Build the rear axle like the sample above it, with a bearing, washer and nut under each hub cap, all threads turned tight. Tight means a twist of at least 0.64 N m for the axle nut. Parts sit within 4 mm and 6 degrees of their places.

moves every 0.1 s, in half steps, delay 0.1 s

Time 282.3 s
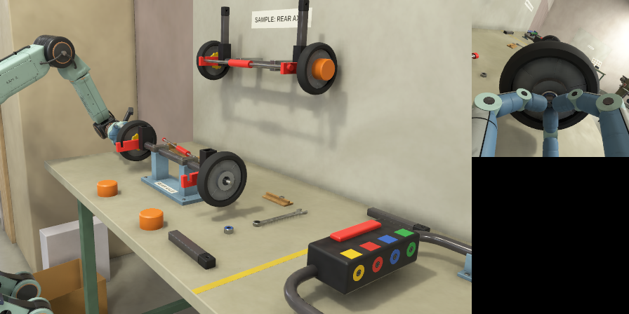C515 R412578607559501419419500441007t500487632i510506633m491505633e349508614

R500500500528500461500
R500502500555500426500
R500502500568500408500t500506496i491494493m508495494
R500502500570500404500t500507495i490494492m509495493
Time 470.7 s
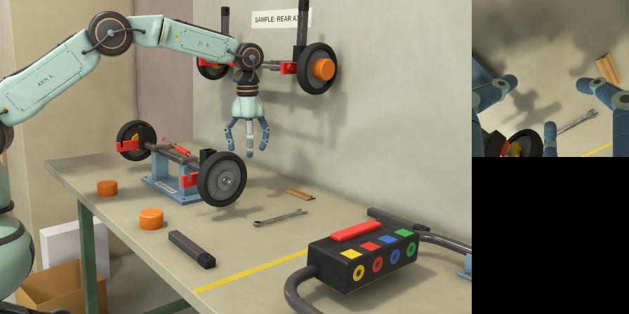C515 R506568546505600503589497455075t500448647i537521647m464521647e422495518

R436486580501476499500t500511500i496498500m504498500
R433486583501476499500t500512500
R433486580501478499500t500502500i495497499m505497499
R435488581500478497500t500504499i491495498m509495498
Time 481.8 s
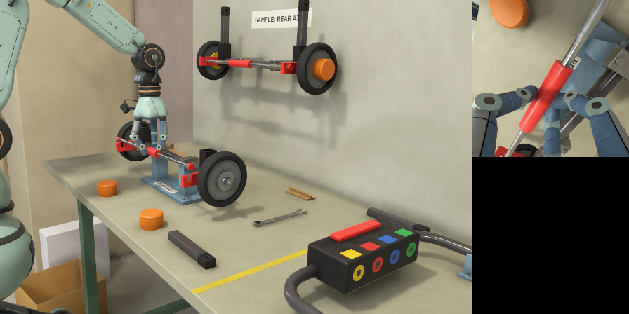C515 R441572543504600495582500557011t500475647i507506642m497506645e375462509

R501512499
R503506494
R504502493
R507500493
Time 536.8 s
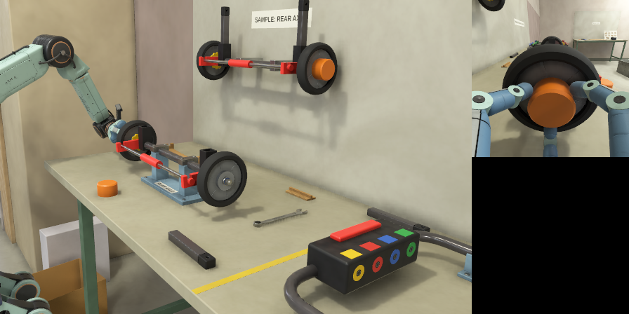C515 R413578607560500420431550448056t500466645i531518646m467519646e348507613

Rt500494501i505503500m498501500
hold
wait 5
R499500501
R489500515
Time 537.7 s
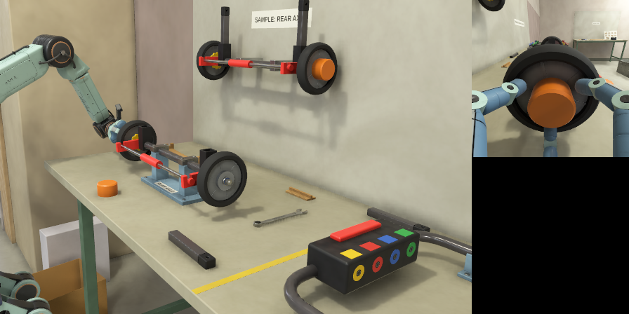C515 R413578607560500420431550448068t500458646i537521646m464521646e348507613

R479500529
R475500534
R479500529
R488500516
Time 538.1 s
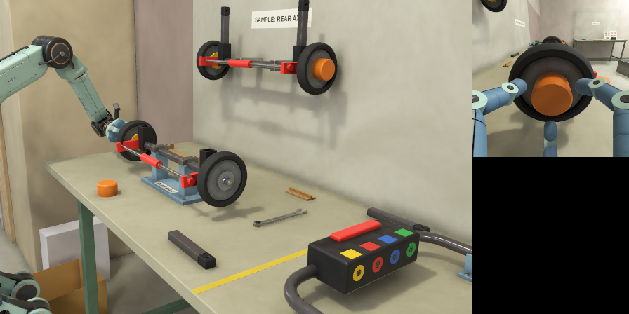C515 R409578612560500420431550448068t500458646i537521646m464521646e346508616

hold
hold
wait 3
R501500499
hold
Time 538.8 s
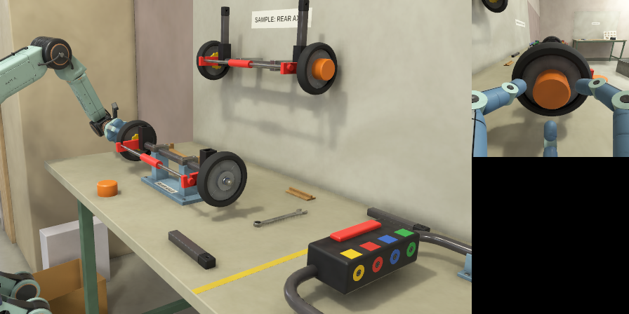C515 R407578614560500420431550448068t500458646i537521646m464521646e345509617

hold
hold
R492480503511500497500t500497500i502501500m497502500
R483456504525502493500
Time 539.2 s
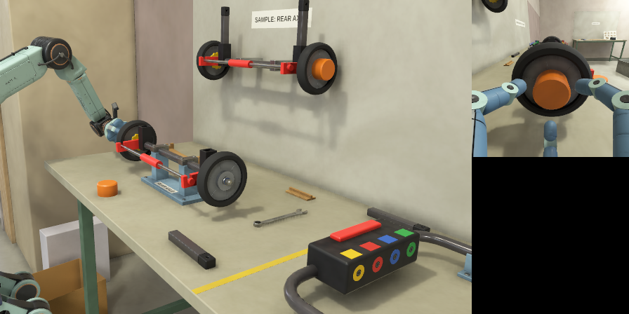C515 R407577614560501420431551449068t500458646i537521646m464521646e345509617

R475434507538504488500t500497500
R471420509546504485500
R469416507549506485500
R470420503549510485500
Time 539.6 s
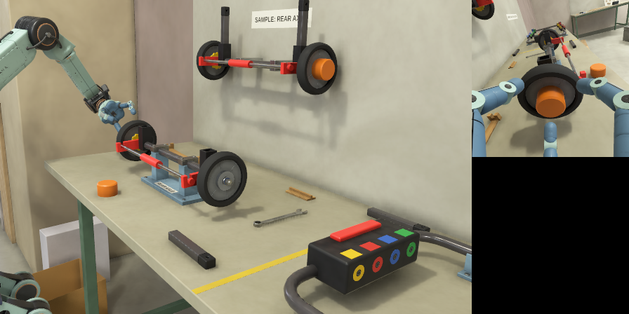C515 R402562616560520422436570469073t500455646i538522646m461523646e338493609

R478430494546514485500
R487442485546516485500
R496456472547518486500
R502468459547520486500
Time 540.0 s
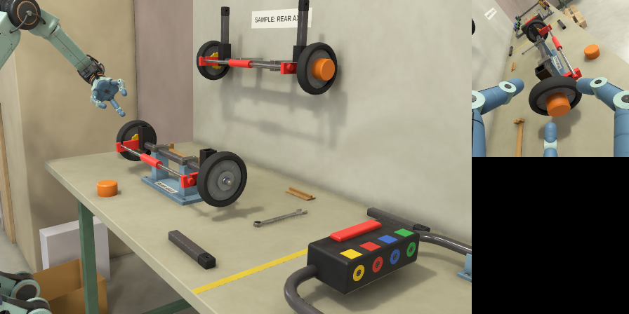C515 R397549614555541427444583503074t500455646i538522646m461523646e331478596

R510482447546522488500
R520496437545522489500
R528506428543524491500
R530514419543528491500
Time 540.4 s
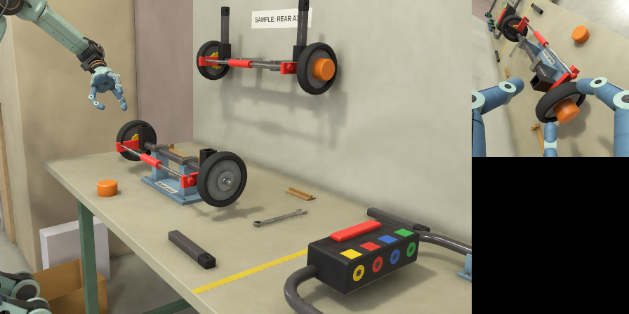C515 R400547602548560437455579541074t500455646i538522646m461523646e327469580

R531518415542530492500
R531518415542530495500
R533516416541532497500
R533518416538534497500
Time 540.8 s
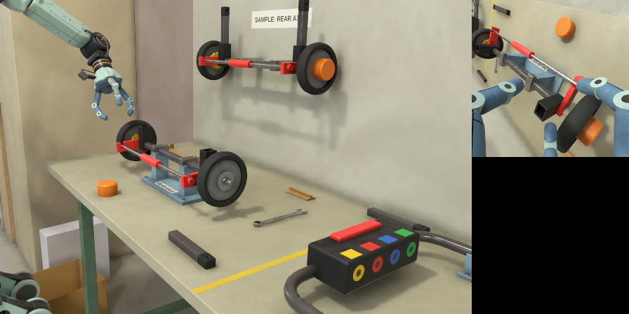C515 R407551584538577449472562573074t500455646i538522646m461523646e323464568

R530522416538536497500
R526524418538536500500
R520530421536538503500
R513538426533540503500
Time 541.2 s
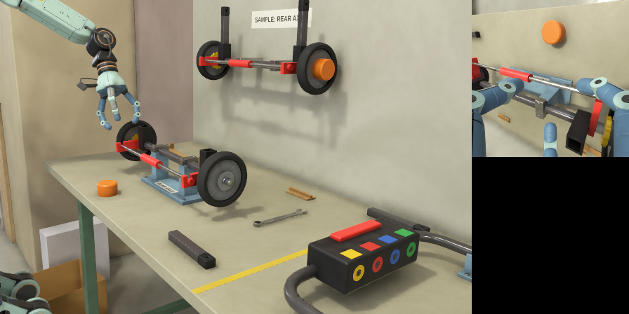C515 R413557566527590465496538593074t500455646i538522646m461523646e322463563

R505546432531540504500
R498552434531540507500
R493560437530540508500
R487564443527540511500
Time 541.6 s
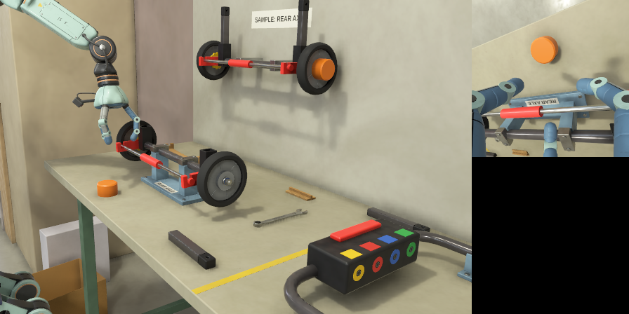C515 R413569550512598484529512595074t500455646i538522646m461523646e330465560

R483566444526542513500
R483564447523540513500
R488556462516528509500
R495542482507514504500
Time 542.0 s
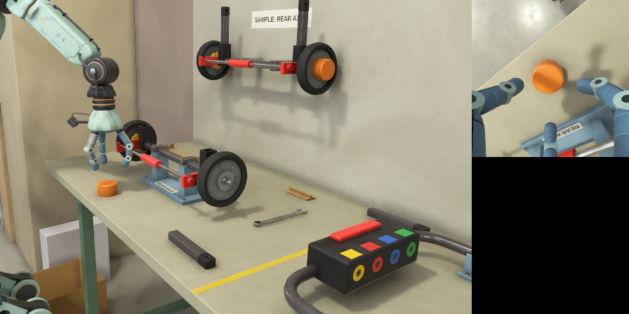C515 R410582540502600498552501585074t500455646i538522646m461523646e338468556

R497526492503506503500
hold
hold
hold
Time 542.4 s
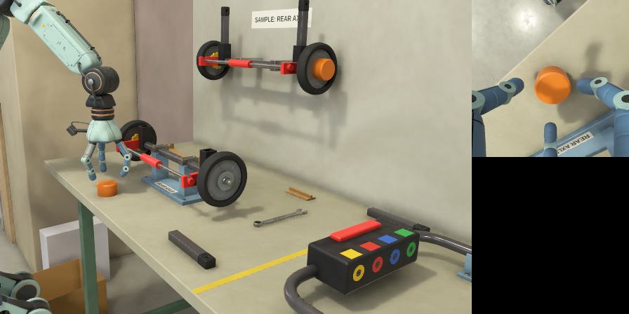C515 R409586538500600500556500583074t500455646i538522646m461523646e342470554

hold
R499516504
R497532506
R499538504
R499536501
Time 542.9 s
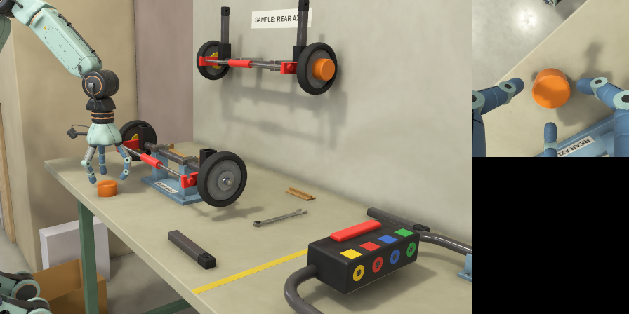C515 R409590539500600500556500583074t500455646i538522646m461523646e344471554

R499532501
R500522500
R500512500
hold
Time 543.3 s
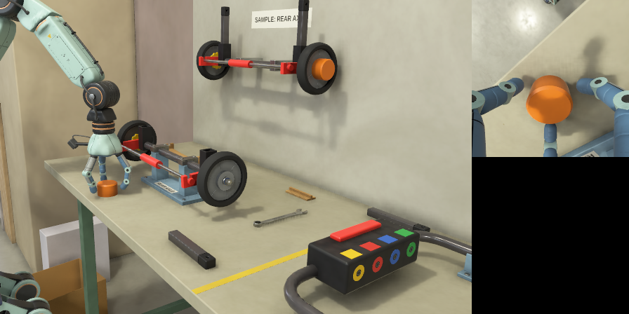C515 R409596539500600500556500583074t500455646i538522646m461523646e348473553

hold
Rt500505500i496498500m504498500
hold
Rt500505500
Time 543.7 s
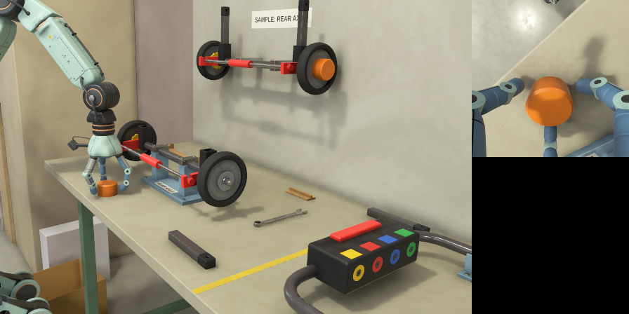C515 R409597539500600500556500583070t500457646i537522646m462522646e348473553

Rt500505500i496498500m504498500
Rt500505500i497498500m504498500
Rt500505500i497498500m504498500
Rt500505500i497498500m504498500
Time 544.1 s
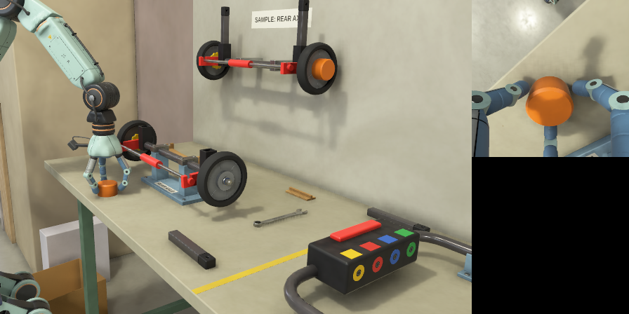C515 R409597539500600500556500583060t500463646i533519646m467520646e348473553

Rt500505500i497498500m503498500
Rt500505500i497498500m503498500
Rt500499500i497498500m499500500
Rt500506498i493496498m507495498
Rt500518493i478487491m523486491
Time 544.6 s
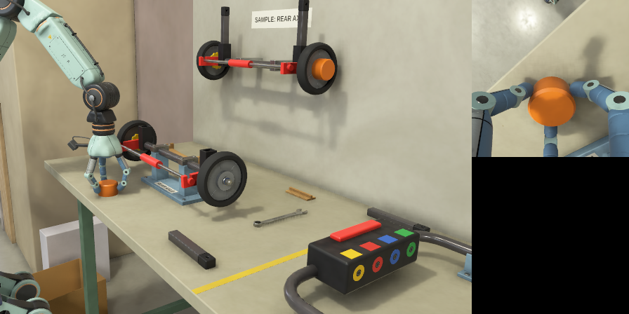C515 R409597539500600500556500583053t500468647i531518646m469519646e348473553

Rt500530486i466480481m536479480
Rt500532484i463479477m538478477
Rt500531485i464479478
hold
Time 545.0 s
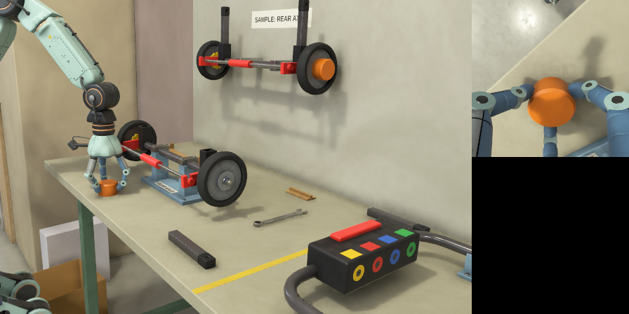C515 R409597539500600500556500583049t500470645i528517646m471517646e348473553

Rt500529486
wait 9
R500478500
R500456500
R492450506503504503500
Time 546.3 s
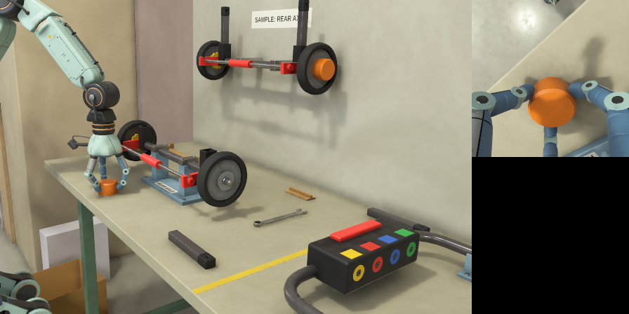C515 R409595539500600500556500583048t500470645i528517645m471517646e347473554

R479454514509508508500
R463464526518514516500i464479478m538479477
R448470537527522521500
R444474541528524526500
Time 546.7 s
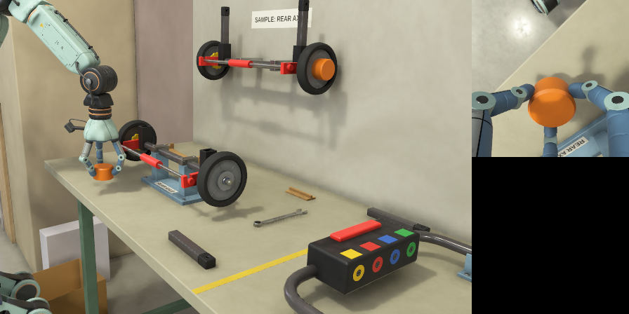C515 R404585543494600507561498579048t500470645i528517645m471517646e341469554

R445478539527522527500
R455484532521518522500
R469488523513512515500
R484494512509506508500
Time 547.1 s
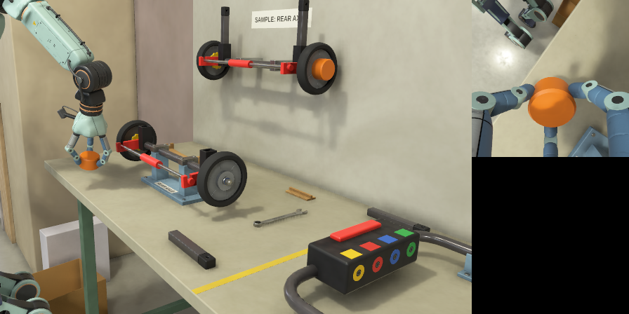C515 R392580552480594527573496568048t500470645i528517645m471517646e338468553

hold
R500500500501500501500
R500500500
hold
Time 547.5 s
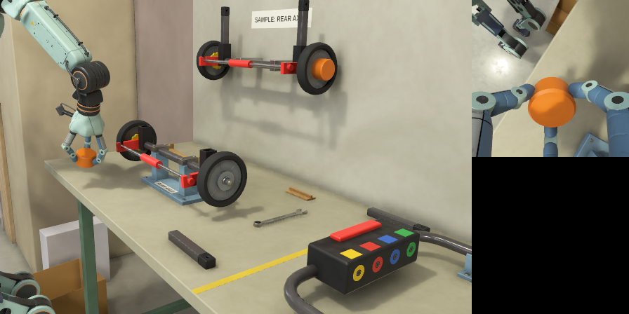C515 R390579553478592532575496566048t500470645i528517645m471517646e338468553

B499496500
B497489500
B495481500
B494475500
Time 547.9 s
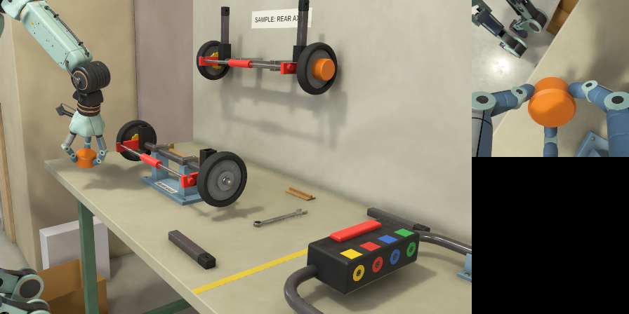C515 R391579551478592531575496566048t500470645i528517645m471517646e339468551

B493471500
B492469500
B491468500
B492470500
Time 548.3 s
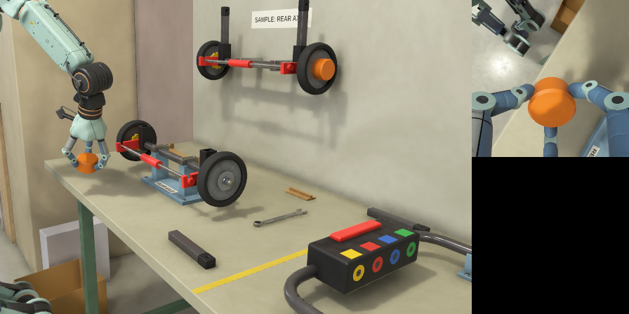C515 R396579538478592532575496566048t500470645i528517645m471517646e344468539

B493474500
B495479500
B496486500
B498493500
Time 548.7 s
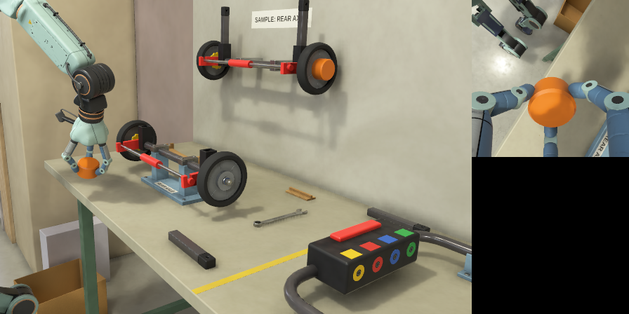C515 R400579527478592532575496566048t500470645i528517645m471517646e348468528

hold
B501498500
B502495500
B502492500
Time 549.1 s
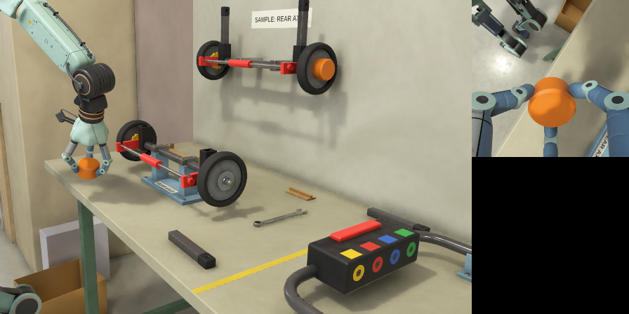C515 R401579526478592531575496566048t500470645i528517645m471517646e349468526

Rt500528487i463480478m538480477 B503489500
B504487500
B504485500
B505483500
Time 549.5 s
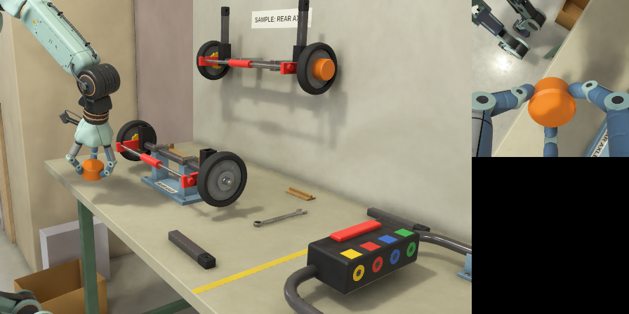C515 R405579523478592532575496566049t500470645i528517645m471518646e353468523

B506480500
B506478500
B507476500
B507474500
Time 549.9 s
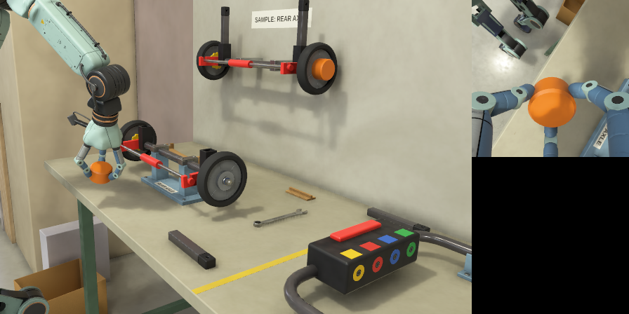C515 R412579517478592532575496566049t500470645i528517645m471518646e360468518

B508472500
B508470500
B509469500
B509467500
